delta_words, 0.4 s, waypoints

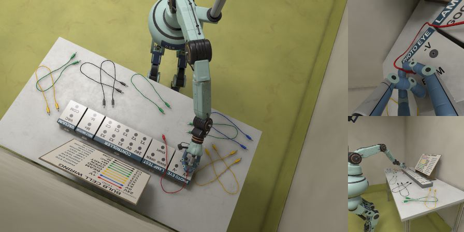R 236 1451 180, -22 47 -85, 12 88 46, 17, tips 0 28 102, 9 -5 143, -8 -6 144. Base. Camera 1531, 11 95 30, 99 -11 0

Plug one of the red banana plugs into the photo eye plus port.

R up 3 away 1 tipaway 1 close 17t500499497i497511503m509506498 B500500500
